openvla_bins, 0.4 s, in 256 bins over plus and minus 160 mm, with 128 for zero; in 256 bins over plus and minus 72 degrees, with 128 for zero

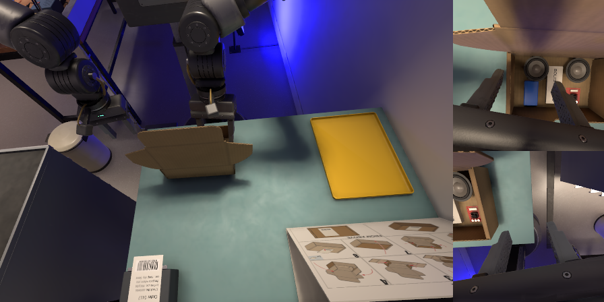R -304 -56 647, 9 49 87, -97 23 -3, 50. L -26 -41 618, 7 75 66, -98 -6 17, 69. Base. Camera 1522, -9 -49 -87

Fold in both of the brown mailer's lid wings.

136 123 91 124 106 89 117 161 100 99 156 153 157 160 128 128 128
